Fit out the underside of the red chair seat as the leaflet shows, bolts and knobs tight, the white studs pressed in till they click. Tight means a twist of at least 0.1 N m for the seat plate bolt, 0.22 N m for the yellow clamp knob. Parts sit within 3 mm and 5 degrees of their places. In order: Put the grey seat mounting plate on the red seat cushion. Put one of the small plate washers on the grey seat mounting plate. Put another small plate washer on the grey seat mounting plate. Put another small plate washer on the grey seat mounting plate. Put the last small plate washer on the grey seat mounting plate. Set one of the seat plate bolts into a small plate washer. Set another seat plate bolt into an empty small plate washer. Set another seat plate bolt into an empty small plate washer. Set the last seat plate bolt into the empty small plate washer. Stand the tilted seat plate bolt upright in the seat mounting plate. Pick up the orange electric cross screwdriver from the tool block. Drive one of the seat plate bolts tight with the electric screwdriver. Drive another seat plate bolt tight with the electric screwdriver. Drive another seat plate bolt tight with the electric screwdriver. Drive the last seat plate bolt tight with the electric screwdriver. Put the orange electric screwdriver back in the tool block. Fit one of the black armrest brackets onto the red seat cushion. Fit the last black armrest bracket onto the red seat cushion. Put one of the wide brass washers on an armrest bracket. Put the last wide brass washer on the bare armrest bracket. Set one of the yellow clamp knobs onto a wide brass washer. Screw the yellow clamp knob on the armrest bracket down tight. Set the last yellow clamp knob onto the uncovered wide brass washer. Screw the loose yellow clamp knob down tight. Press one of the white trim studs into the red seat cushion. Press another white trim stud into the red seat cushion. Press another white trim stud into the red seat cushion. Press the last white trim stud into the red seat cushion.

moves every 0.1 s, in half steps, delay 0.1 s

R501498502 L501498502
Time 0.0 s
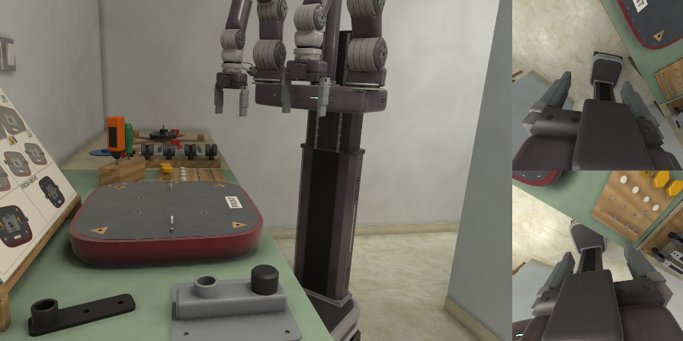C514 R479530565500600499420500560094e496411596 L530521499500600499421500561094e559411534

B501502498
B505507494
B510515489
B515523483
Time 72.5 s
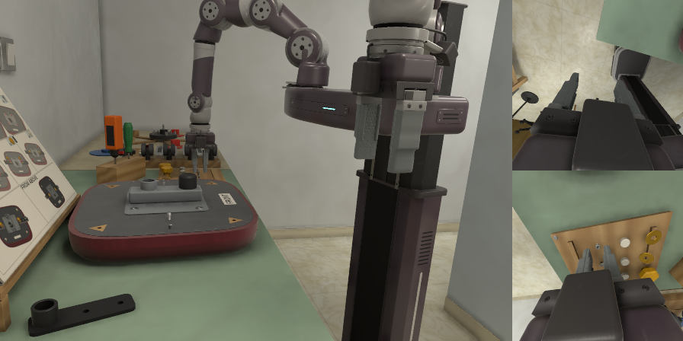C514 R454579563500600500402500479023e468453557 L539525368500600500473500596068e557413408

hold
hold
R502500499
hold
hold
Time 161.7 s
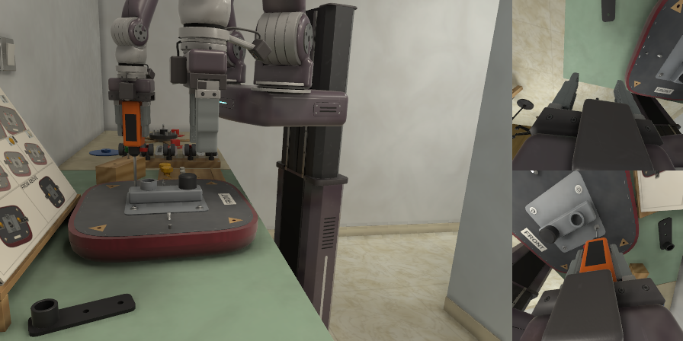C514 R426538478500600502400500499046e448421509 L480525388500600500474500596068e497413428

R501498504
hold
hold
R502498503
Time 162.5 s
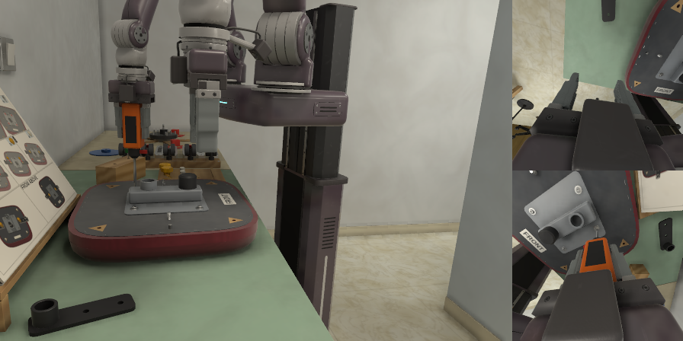C514 R426539478499600502400499499046e447422508 L480525388500600500474500596068e497413428

R501510504
hold
hold
hold
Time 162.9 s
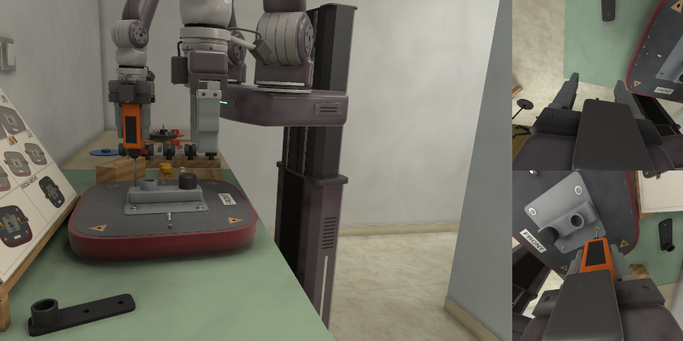C514 R426539478499600502400499499046e447422508 L480525388500600500474500596068e497413428

hold
R501510504
hold
hold
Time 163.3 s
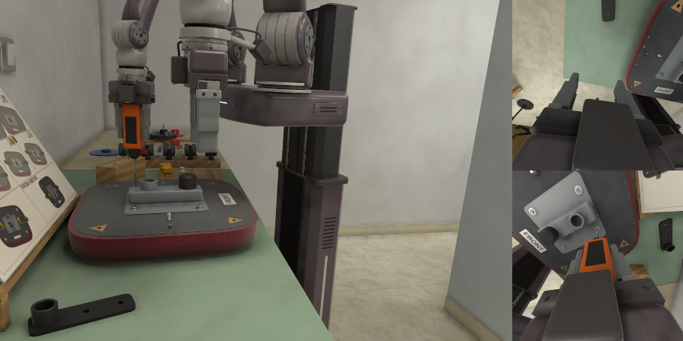C514 R426539478499600502400499499046e447422508 L480525388500600500474500596068e497413428

hold
hold
R501510504
hold
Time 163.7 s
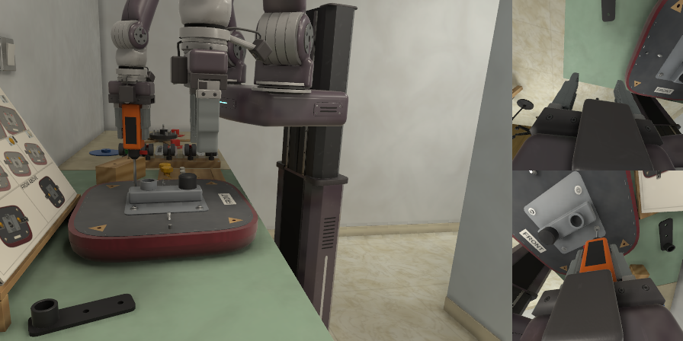C514 R426539478499600502400499499046e447422508 L480525388500600500474500596068e497413428

hold
hold
R501510504
hold
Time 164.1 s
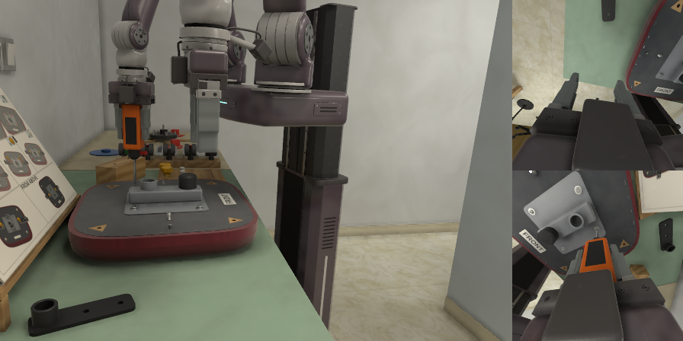C514 R426539478499600502400499499046e447423508 L480525388500600500474500596068e497413428

hold
hold
hold
R501510504
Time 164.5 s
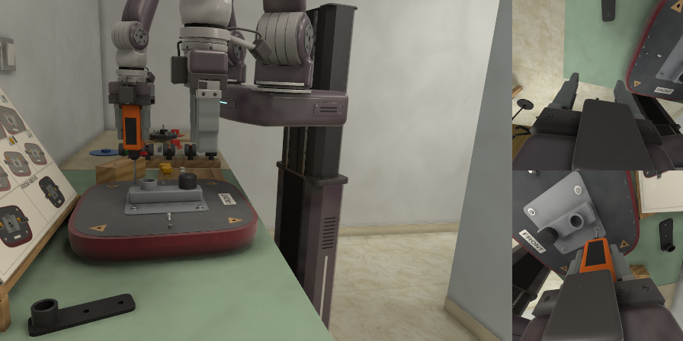C514 R426540478499600502400499499046e447423508 L480525388500600500474500596068e497413428

hold
hold
hold
R499510506
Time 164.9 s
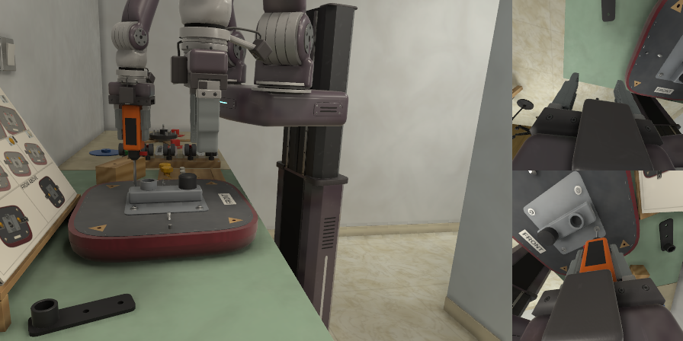C514 R426540478499600502400499499046e447423508 L480525388500600500474500596068e497413428

hold
R501510504
hold
hold
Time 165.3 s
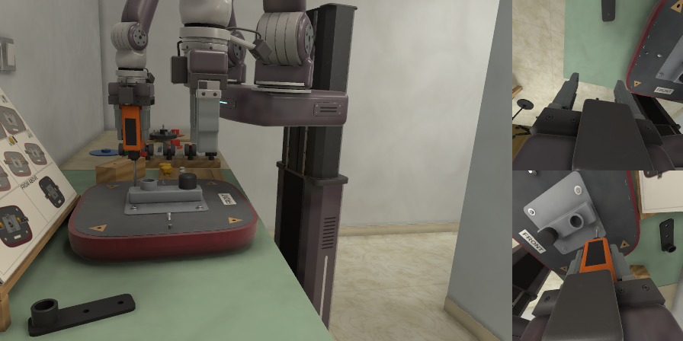C514 R426540478500600501400500499046e447423508 L480525388500600500474500596068e497413428

hold
R501510504
hold
hold
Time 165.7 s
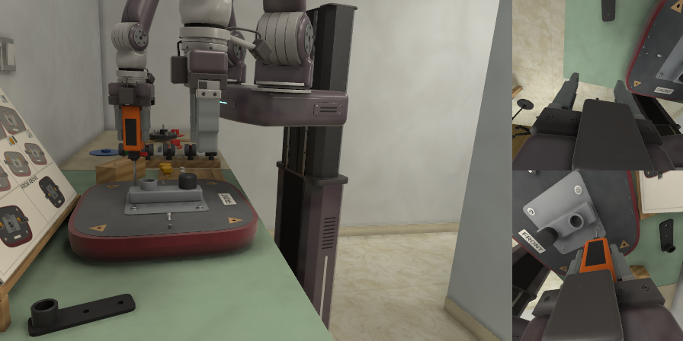C514 R426540478499600502400499499046e447423508 L480525388500600500474500596068e497413428

hold
R499512506
R499510506500504500500
hold
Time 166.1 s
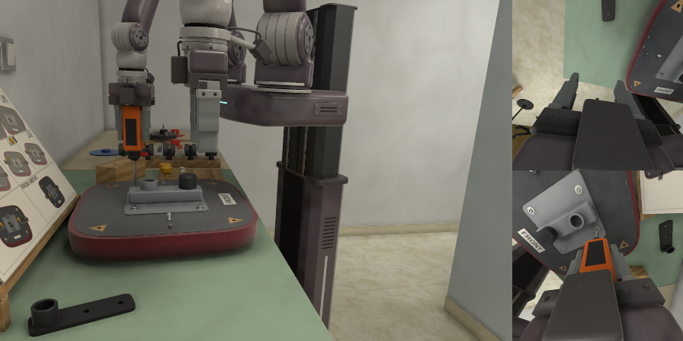C514 R426540478499600502400499497046e447423508 L480525388500600500474500596068e497413428

hold
hold
hold
R501510504500498500500
R501508504500494500500
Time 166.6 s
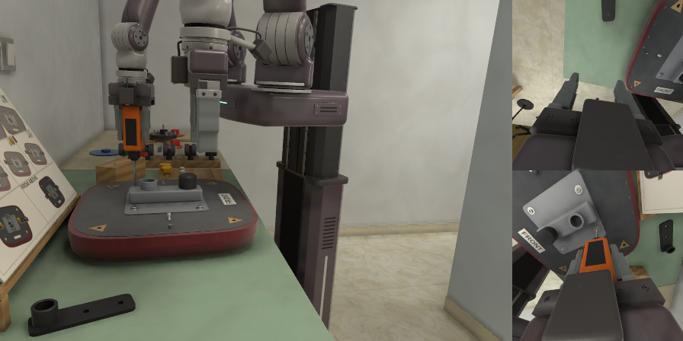C514 R426540478499600501400500498046e447423508 L480525388500600500474500596068e497413428

R501504504501494502500
R501498504
R501490504
R499482506500500500500
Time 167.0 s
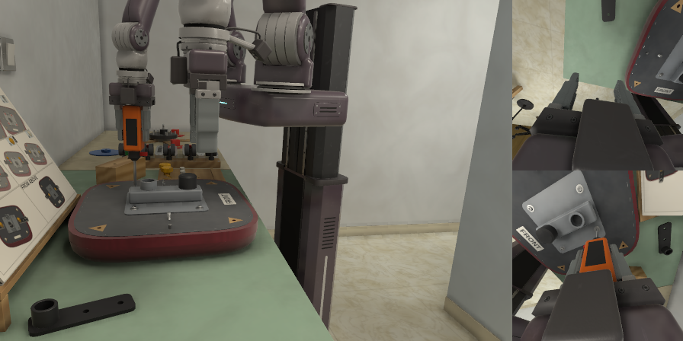C514 R426540478499600502400499494046e447422508 L479525388500600500474500596068e497413428

R501482504
hold
R501496502
hold
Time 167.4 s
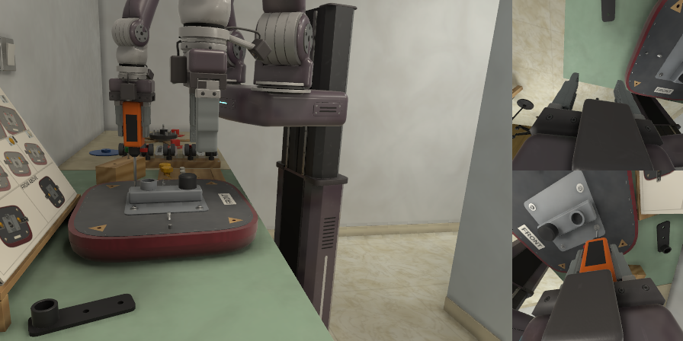C514 R426538478499600502400499494046e448421509 L480525388500600500474500596068e497413428

hold
hold
R492492522
R480488543500502500500
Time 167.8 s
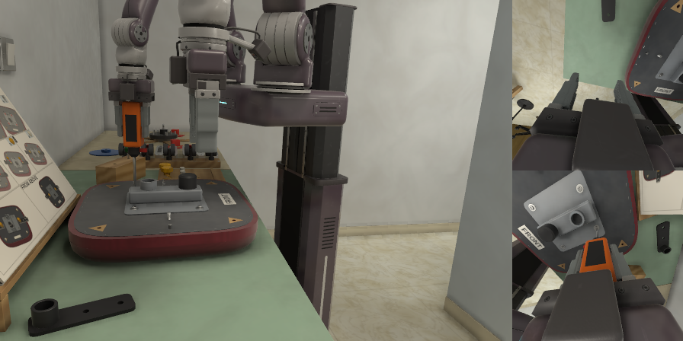C514 R425537479499600502400499494046e447421510 L480525388500600500474500596068e497413428

R467486569500508500500
R456490587500510500500
R450490602501512502500
R446490610501512502500
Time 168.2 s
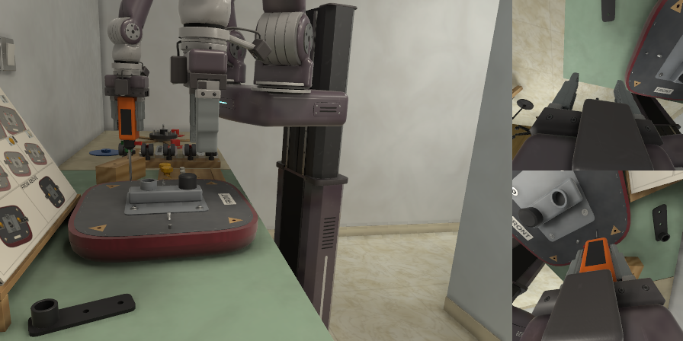C514 R416535496499600501400499501046e443418520 L479525388500600500474500596068e497413428

R444490614501512502500
R444492614503512500500
R444492614503512500500
R441490614501512502500
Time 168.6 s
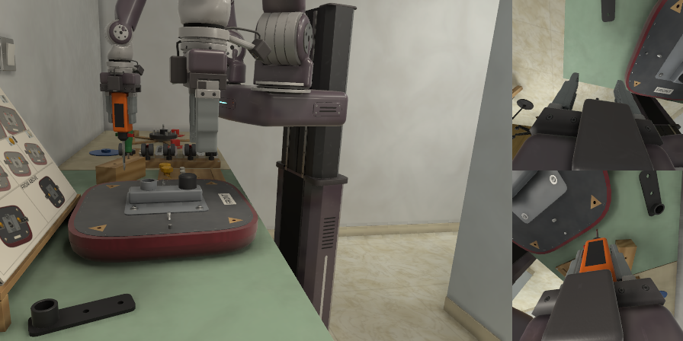C514 R405534517500600501400500509046e439416530 L479525388500600500474500596068e497413428

R443490615501512502500
R444490614503510500500
R447490604504510502500
R454492591504510502500
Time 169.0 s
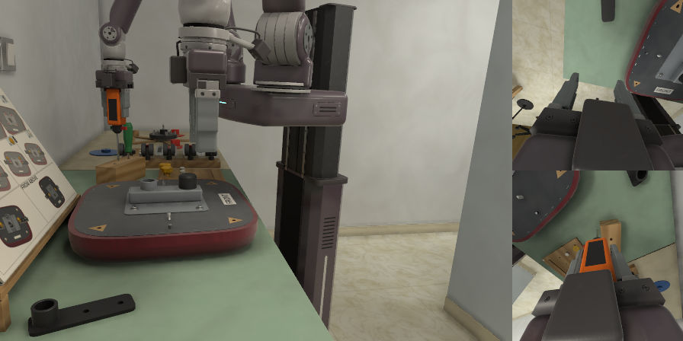C514 R391533544500600501402499518046e431417546 L479525388500600500474500596068e497413428

R467500566
R482508539501504502500
R493510518
R499508506
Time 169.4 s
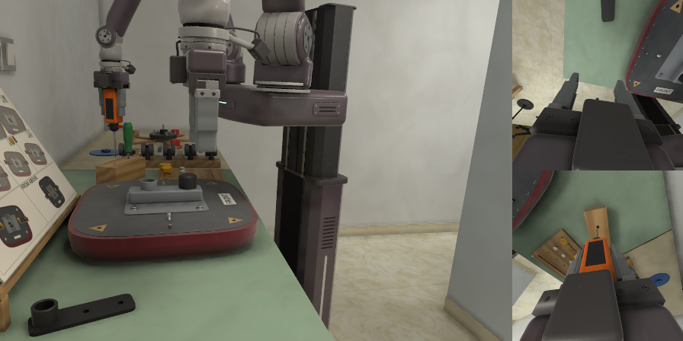C514 R386534554499600502402499521046e428419551 L479525388500600500474500596068e497413428

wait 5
R503498500
hold
hold
R502496499
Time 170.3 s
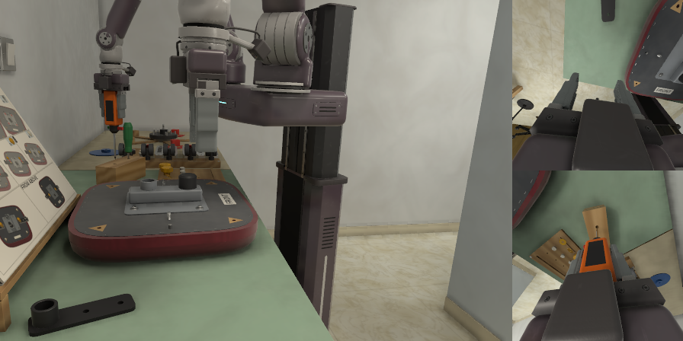C514 R386535554499600502402499521046e427420551 L479525388500600500474500596068e497413428

hold
R501498502
R501506502
R500516500
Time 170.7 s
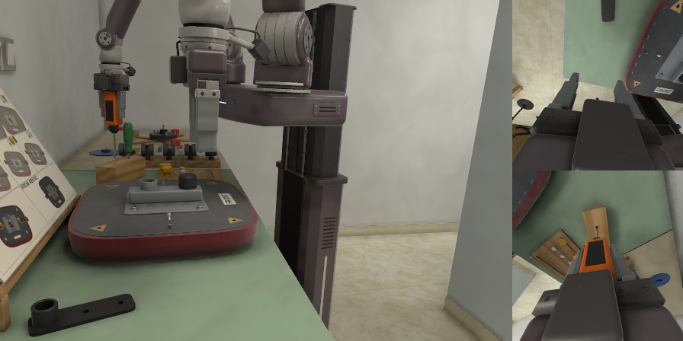C514 R386536554499600502402499521046e427420551 L479525388500600500474500596068e497413428

R500518500
R500514500
R501510502
R503510500
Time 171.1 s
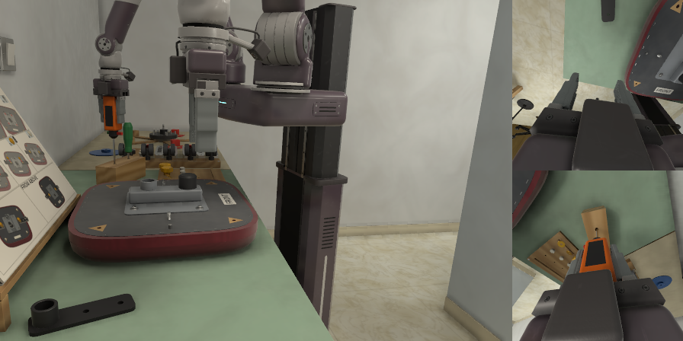C514 R386540554499600502402499521046e425423551 L479525388500600500474500596068e497413428

hold
hold
hold
hold
R501512502
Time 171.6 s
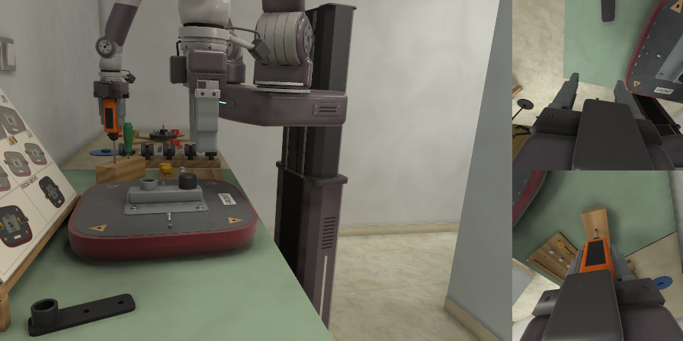C514 R386541554499600502402499521046e424424551 L479525388500600500474500596068e497413428

R501530502
R501544502
R501550502
R501542502
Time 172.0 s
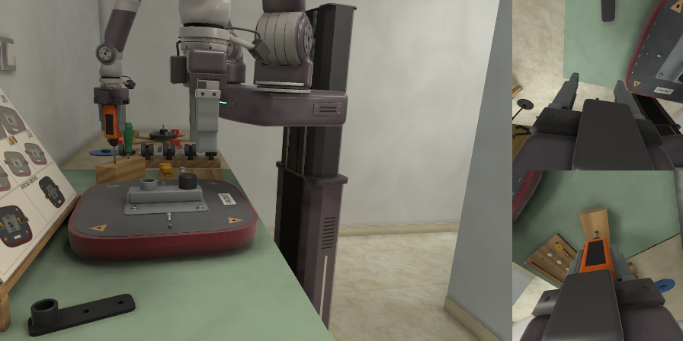C514 R386549554499600502402499521046e418430551 L479525388500600500474500596068e497413428

R501530502
R503514500
hold
hold
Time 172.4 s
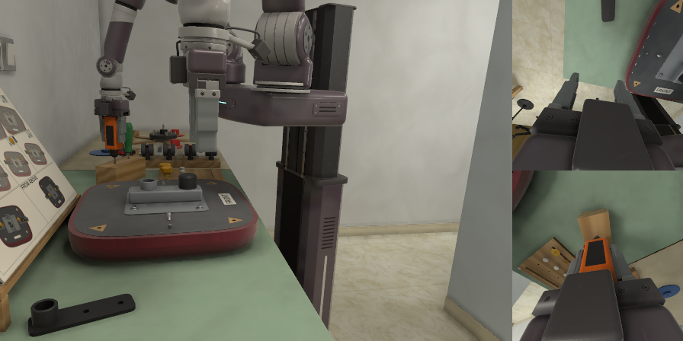C514 R386555554499600502402499521046e416434551 L479525388500600500474500596068e497413428

R501498502500498500522
hold
hold
hold
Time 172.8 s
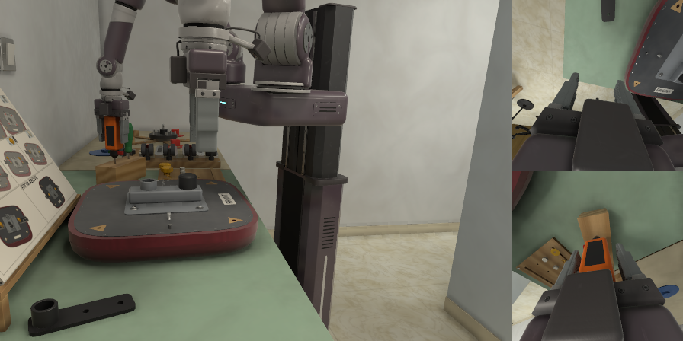C514 R386555554499600502402499521068e416434551 L479525388500600500474500596068e497413428

R503496500 L500502500
R503480500 L489516499500496500500
R503462500 L474536495500492500492
R501438502 L455560492500490500500
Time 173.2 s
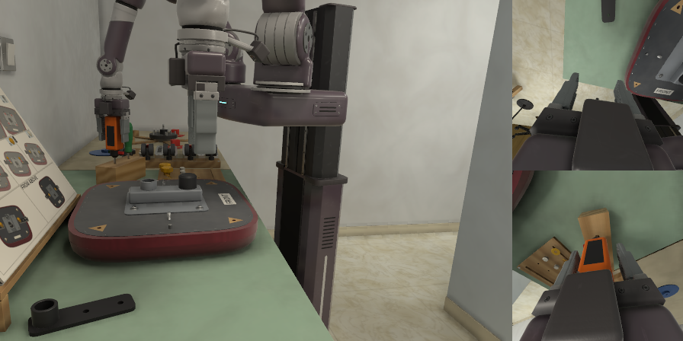C514 R386552554499600502402499521068e418431551 L477528388500600500472500596068e494416425

R504418505500502500500 L441578485498486501500
R507402509 L431592486498482501500
R513396520499504498500 L425600485498480501500
R526418550499510498500 L424602483498480501500
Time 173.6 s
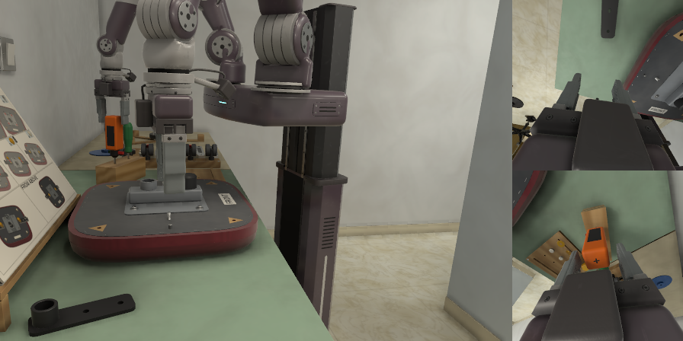C514 R386537554498600502402498521068e427421551 L466543385500600500463500593060e485427416

R537448577499516498500 L425600485498480501500
R541476585497518500500 L427594488498482501500
R536494576499516498500 L436582489497484502500
R528502559500512500500 L455564492498488504500
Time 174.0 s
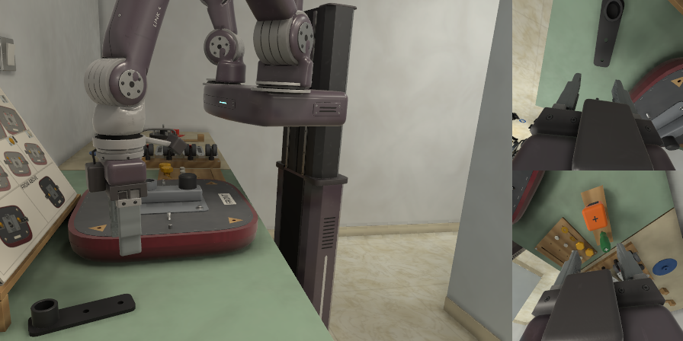C514 R394524570498600501405498532068e439413559 L448567381501600500448500586060e468452408

R521502540500508500500 L475544494
R514500522 L490526497498498501500
L497514500
L500506500
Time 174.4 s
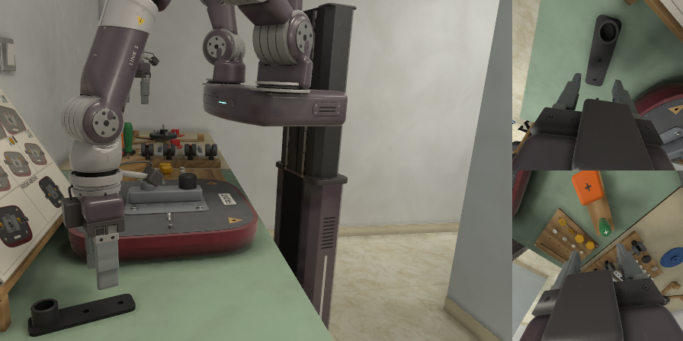C514 R397525577499600500407499537068e440413562 L443576380500600500445501583060e465459407

hold
hold
hold
L498512497498506501500
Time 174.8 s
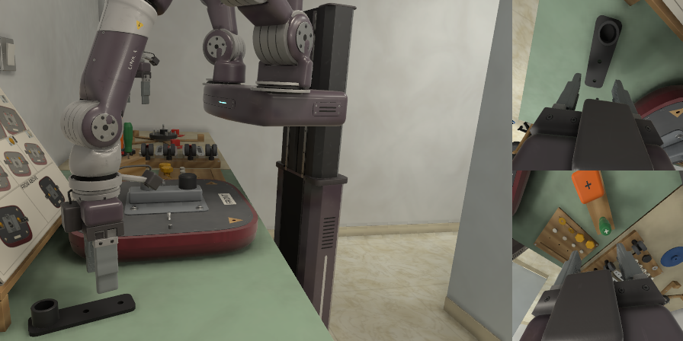C514 R397525577499600501407499537068e440413562 L443577380500600499445501583060e465459407

L494526492498510501500
L495540494
L498546497500502500500
L500542500
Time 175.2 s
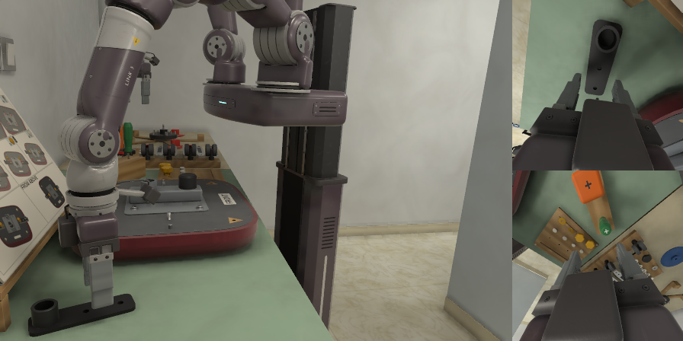C514 R397525577499600501407499537068e440413562 L442583379500600499449501586060e464464406

L501532502
L501516502
R501500502
hold
